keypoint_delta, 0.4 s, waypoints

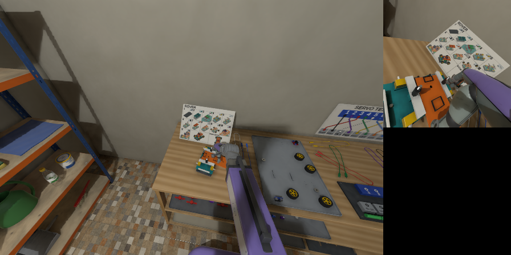R 166 762 600, -3 100 6, -17 -7 98, 85, tips 15 -3 122, 24 97 121, 6 98 123, -8 31 78, -18 32 69. Base. Camera 1680, 0 65 76, 100 0 0

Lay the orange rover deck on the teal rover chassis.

R522510509446493486555505492t500494500i500505498m500506500r500500499l500500501 B500500500
